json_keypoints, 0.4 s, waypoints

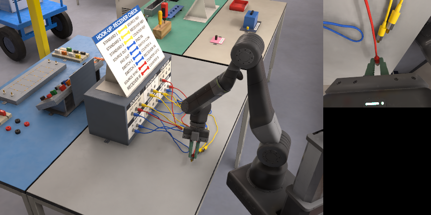R 276 244 43, -35 31 -88, -66 -75 0, 14. Camera -656 863 1136, 72 -36 -60, -44 -90 0
{"arm": {"points": [317.9, 206.8, 149.4, 287.2, 256.8, 43.4, 264.8, 231.6, 43.4]}}

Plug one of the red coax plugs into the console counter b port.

{"arm": {"points": [414.4, 142.5, 201.1, 399.9, 198.0, 95.2, 381.7, 189.7, 95.2]}}
